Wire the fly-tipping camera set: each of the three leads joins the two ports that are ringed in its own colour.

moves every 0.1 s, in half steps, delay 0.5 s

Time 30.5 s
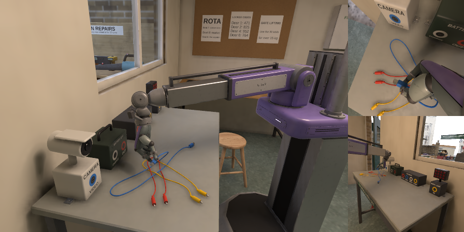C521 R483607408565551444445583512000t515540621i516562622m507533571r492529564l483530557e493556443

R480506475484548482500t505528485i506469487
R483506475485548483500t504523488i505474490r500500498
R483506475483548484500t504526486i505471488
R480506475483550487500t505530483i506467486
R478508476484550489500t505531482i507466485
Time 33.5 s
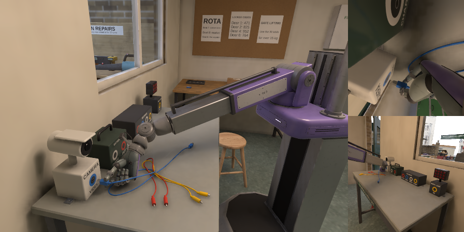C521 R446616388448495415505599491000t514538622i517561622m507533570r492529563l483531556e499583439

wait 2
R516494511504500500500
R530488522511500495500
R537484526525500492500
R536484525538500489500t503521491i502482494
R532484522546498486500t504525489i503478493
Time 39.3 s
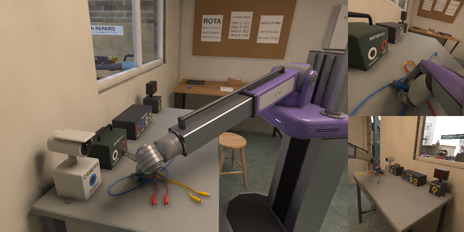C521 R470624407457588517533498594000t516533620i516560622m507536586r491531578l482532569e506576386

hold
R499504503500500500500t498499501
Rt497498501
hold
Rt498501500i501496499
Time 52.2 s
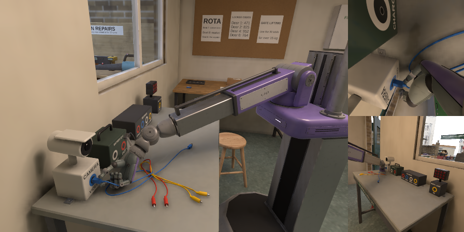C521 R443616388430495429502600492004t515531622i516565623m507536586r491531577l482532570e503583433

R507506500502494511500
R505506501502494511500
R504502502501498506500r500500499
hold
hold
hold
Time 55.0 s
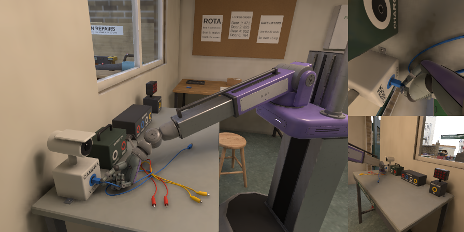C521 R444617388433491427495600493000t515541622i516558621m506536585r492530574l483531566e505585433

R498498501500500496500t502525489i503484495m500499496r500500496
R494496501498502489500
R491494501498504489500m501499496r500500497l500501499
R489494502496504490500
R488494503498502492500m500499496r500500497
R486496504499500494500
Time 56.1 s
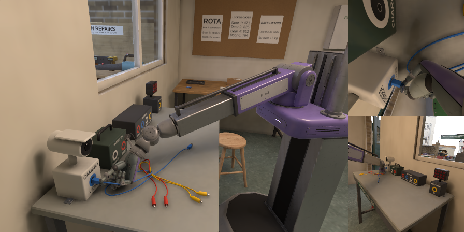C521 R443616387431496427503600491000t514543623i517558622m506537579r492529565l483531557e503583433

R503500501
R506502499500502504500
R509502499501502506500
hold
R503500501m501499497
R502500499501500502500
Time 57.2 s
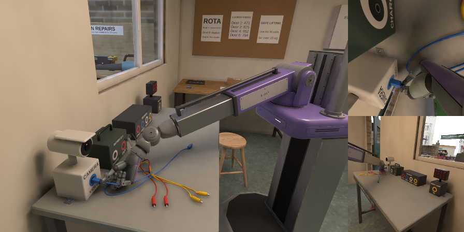C521 R444616388431495428502600491000t514543623i518558622m506537577r492529565l483531557e504583433

Rt502506496i500496499m500499503r500500503l501500506
Rt501489498i498507501m500499508r499502510l500501510
Rt500484499i498511502m500500507r499501508
Rt499483498i497513501r499501506l500501507
Rt499489500i499507501m500500504r500502505l500501505
Rt500496500i500502500m500500503r500502506l500502505
Rr500502506l500502506
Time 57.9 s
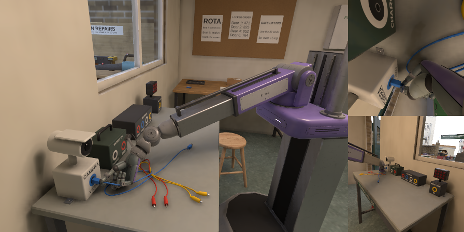C521 R444616387431495428501600492000t515541623i517558622m506536578r492529567l483530559e504583432

Rt500501500l500502506
Rr500501502
hold
Rr500500499l501501501
hold
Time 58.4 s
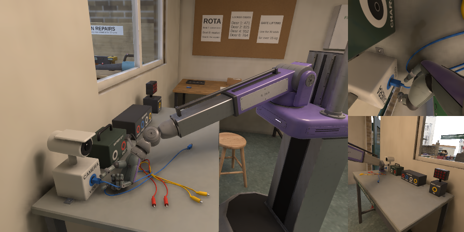C521 R444616387431495428502600492013t515524622i515570623m506536587r491532579l482532570e504583432

Rr500499498l501500500
hold
R504498502r500499497l501500499
R515496509r500499497
R530494522r500499496l501500499
R547490539l501500499
R560484552503496501500r500499496
R566482563507482500500
R562482567511464498500
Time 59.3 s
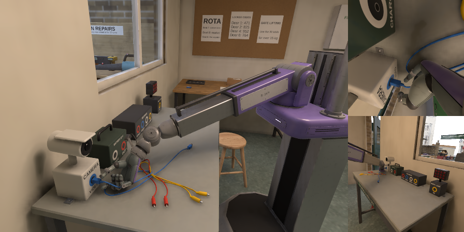C521 R444616387431495428502600492013t515525622i515570623m506536587r491532580l482533572e504583432

R550484563517448497500r500500499
R538486554521436499500r500501500
R528488546523432500500r500501500l500500501
R525490541524430502500r500499500
R523492538525430506500r500499500
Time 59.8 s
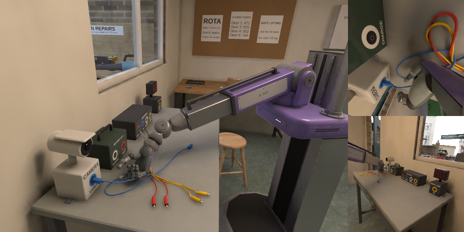C521 R457613399437498423502600495013t515525622i515570623m506536587r491531578l482532570e515580442

R522492536524430509500
R520492532525432510500l501500500
R519492531526432515500r500500499
R519494528525432518500
R520494525523432519500
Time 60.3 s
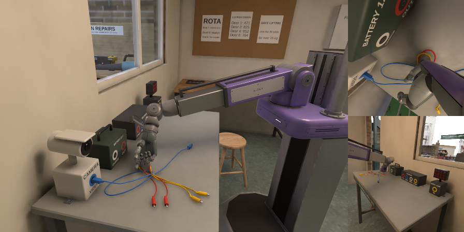C521 R468611410486515402500599515013t515525622i515570623m506536587r491531579l481532571e506571459

R519494524522434521500
R521494522519434524500
R522494521517434525500
R524496520517434525500
R524494520517434527500
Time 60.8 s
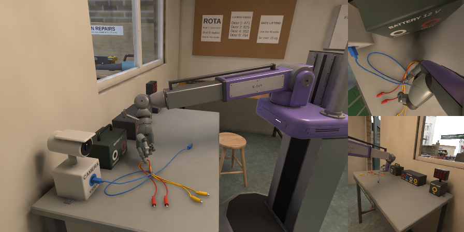C521 R476611419538537416475592529013t515525622i515570623m506536587r491531578l482532571e493563460

R528496518512434528500
R528496518509434527500
R529498520507434526500
R530498519505434527500
R531498521504434526500
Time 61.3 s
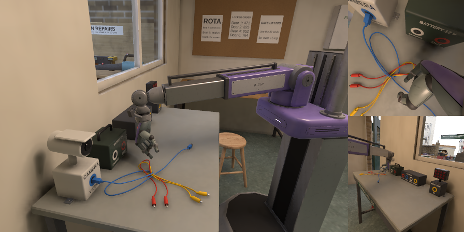C521 R482611426567560455442579519013t515525622i515570623m506536587r491531578l482532571e492556453

R531498521501432525500
R531498523500432523500
R532498522496432521500
R533498524494432518500
R535500526493430516500
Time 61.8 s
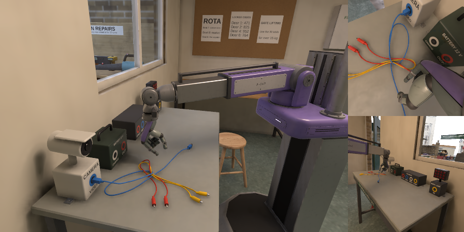C521 R489611432563578500423562483013t515525622i515570623m506536587r491531578l482532571e502552448

R533500527492430514500
R533500527492430510500
R534500529490428506500
R532500530489428502500
R533500531489428497500
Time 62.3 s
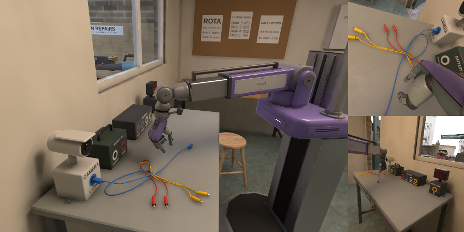C521 R496611439537588529437547438013t515525622i515570623m506536587r491531578l482532571e516551451

R531500532489430493500
R530502531488430491500
R530502533487430487500
R531502532490430483500
R530502533492432479500
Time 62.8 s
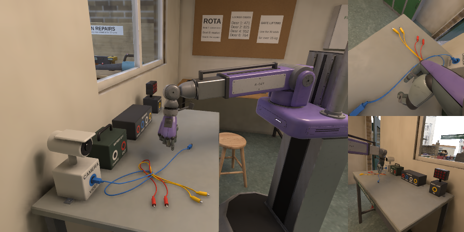C521 R503611446510593536484537409013t515525622i515570623m506536587r491531578l482532571e524551459

R530502533493434476500
R526502531493442476500
R524504528495454480500
R524506528498472485500
R525508525
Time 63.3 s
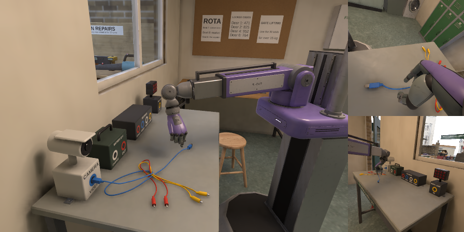C521 R510612454499596528544526414013t515525622i515570623m506536587r491531578l482532571e521553466

R517504516502498496500
hold
hold
R501500502
R501500502
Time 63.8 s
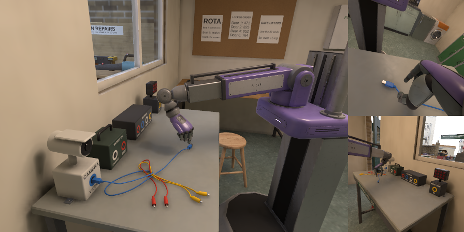C521 R517613461504597524577512437013t515525622i515570623m506536587r491531578l482532571e516557467

R504502502502498499500t500503500i500497500
R507506507504494495500t500502500i500498500
R511514510508488490500t501508498i501492499m500499497r500499497l501500498
R511520510513482487500t500501500i500498500m499500500r500500499l500501500
R511526507512482488500t500503499i500496499m500500499
R511534507508486490500t501507498i501491498m500499498r500500497l501500499
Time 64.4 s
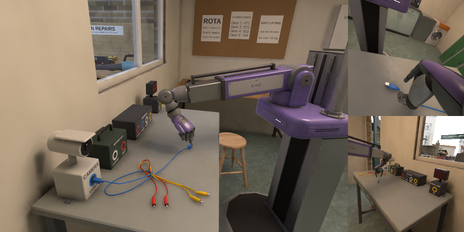C521 R518613462505597525577512438013t515525622i515570623m506536587r491531578l482532571e517558468

R510538508t500499500i500502500m500500501r500500501l501500501
R506534506t500504500i500497500m500500499r500500499l501500500
R502524503500500500500t500508498i501493499m500499496r500499496l501499497
R501516502t501514495i502486496r500499496l502499496
R503510501t499495502i499506501m500501503r500500501l500500502
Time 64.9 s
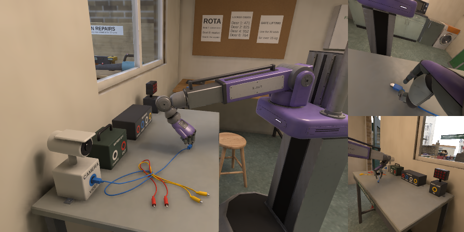C521 R520618464510594533585509448004t515530621i516563622m506536586r491531578l482533570e515564464

Rt499493502i499509501l500501502
Rt499492502i499510501
Rt499496501i499507501l500501502
Rt500499500i499507501
Rt500504500
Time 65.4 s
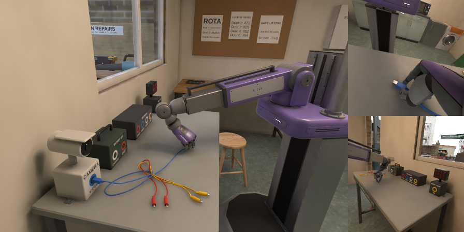C521 R521625465511593534586508450000t516535620i516559622m506535582r492530574l483531566e515570464

Rt500507500i499501500
Ri500498500
Rt500505500
Rt500505500
Ri500496500
Rt500505500i501495499
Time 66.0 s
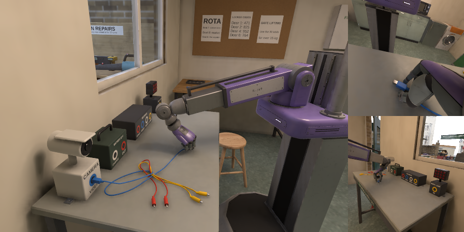C521 R521625465511593534586508450006t515529622i516565623m506536587r492531578l482532570e515571464

Rt500502499i500499500
Rt501506497i501495499m500499498r500500498l501500499
Rt501510496i501491498m500498496r500499496l501499496
R501500502m500498496l502499496
R501494502t500508497m500498496r500499496l502499496
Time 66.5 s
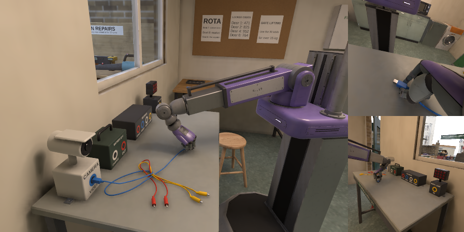C521 R521625465511593534586508450000t515536623i516563622m506536587r492531578l482532570e515571464

R501486502m500498496r500499496l502500496
R499474503499500503500t500505499i501494499m501498496r500499496l501499496
R498466504500500507500t500503499i500496499m501499496r500499496
R493460511500500512500r500499496l500500499
R489456516498500515500m500500497r500500497
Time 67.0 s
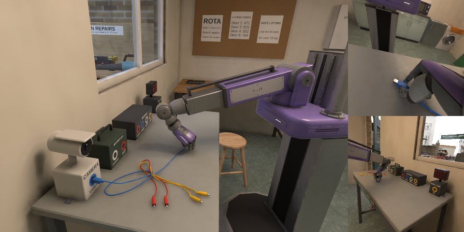C521 R521625465511593534586508450000t515538622i516562622m506535584r492530575l483531566e515571464

R484464519498500513500l500501501
R483474518500500507500
R488488512
hold
hold
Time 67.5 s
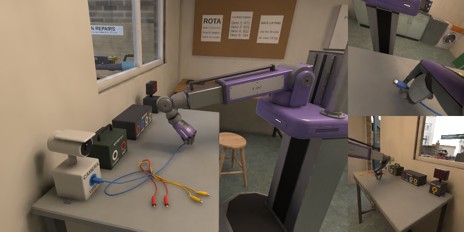C521 R520618467506594534586513450000t515536622i516562622m507533579r492529570l483530561e516564464

hold
R498498504500508504500t502509497i501492498m500500501r500500499l500500502
R494494506502518508500t502514494i502486496m500500499r500500497l501500500
R490492511503528512500t503516494i503484496m500500496r500500496l501500498
R489492513505534516500m500499496r500499496l501500497
R488494515504540518500t502515494m500499496r500499496l500500497
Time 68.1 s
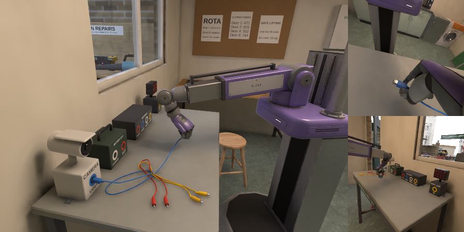C521 R517613469501594533585517450000t515536622i516562622m507533577r492529570l483531562e516558468

R488494515505546520500m500500496r500500496
R489496516506548522500t502516493i501486496m500500497
R489496513506548522500t503516493l501500499
R489498513505548520500t504520491i502483494m500500499r499500498
R488498515506548517500t504518492i502485495m500500499
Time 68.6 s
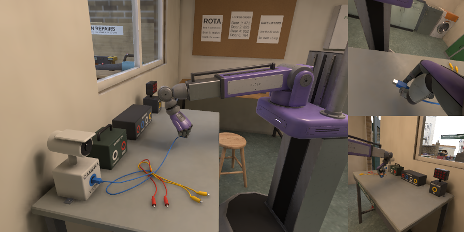C521 R514612471500593536573524437000t515537622i517561622m507533574r492529568l483531560e517556472

R488498515508548516500t504519491i503482494
R488498515507550515500t503515494i502485496r500500498
R488498515507550512500t503518492i503481494
R488498515506550510500t503516494i502482495
R488500515506550506500t503514495i502484496
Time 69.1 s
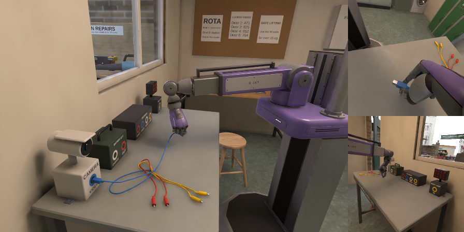C521 R511611475500591541536538415000t515537622i516561622m507533571r492529565l483531557e524552479

R488500515505552504500
R486500516505552501500t503516493i502486496
R486498516505552501500
R486498516505550497500
R486498516504550495500
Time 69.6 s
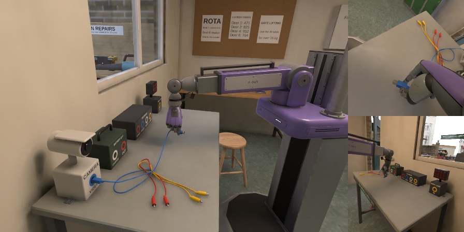C521 R508611478509589545492545411000t515538621i516561622m507533570r492529564l483531556e528551482

R484500517505550492500
R484500517505552492500
R484500517504552491500
R487500517502550487500
R485500518501550486500
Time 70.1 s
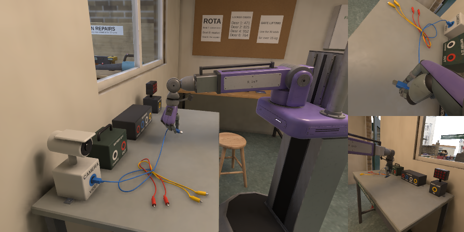C521 R505611482528587540454549426000t515537622i516560622m507533570r492529564l483531556e526551485

R485500518501550486500
R487502517500548484500
R488502519497548483500
R488502519496548482500
R488502519496548482500
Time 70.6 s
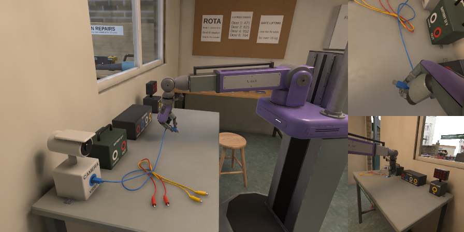C521 R501611486551582525431556454000t515537622i516560622m507533570r492529564l483531556e519551489

R486502520495548480500
R488502519495548480500
R488502519492546479500
R490502518492546479500
R489502521490546480500
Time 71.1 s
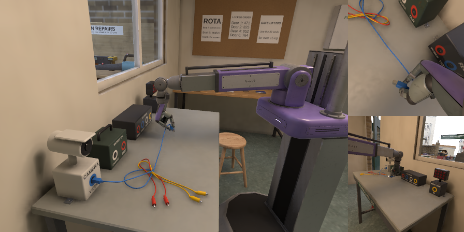C521 R498611489568574497427567485000t515537622i516560622m507533570r492529564l483531556e510553497

R491502520490546480500
R491504520487546480500
R493504519487546480500
R493504519487546480500
R493504519486546481500
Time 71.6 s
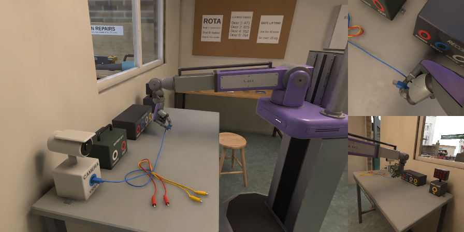C521 R495611492572559464439579509000t515537622i516560622m507533570r492529564l483531556e503556508

R492504517484546482500
R494504518485548483500
R495506515485548483500
R495506515483546484500
R492506514483546487500
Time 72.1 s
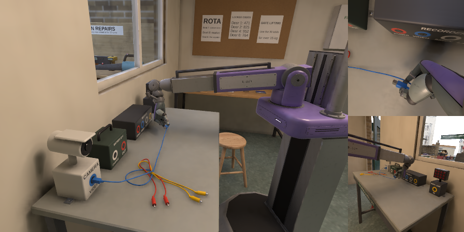C521 R492611496559542431461590521000t515537622i516560622m507533570r492529564l483531556e501562521

R493504516484548489500
R492504514484548489500
R492506514482548490500
R491508512483548492500t504517493i502487496
R491506512482550494500
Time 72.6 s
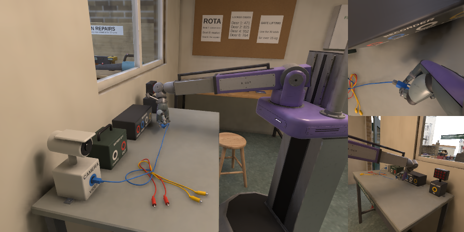C521 R488612499530523407485597519000t515537622i516560622m507533570r492529564l483531556e506568533

R489508509484548496500
R487508510485548498500t503518492i502485495
R485508509487542498500t502517493i502487496
R482510509488536500500t502520492i503483495
R476510507493520500500t502517493i503484495
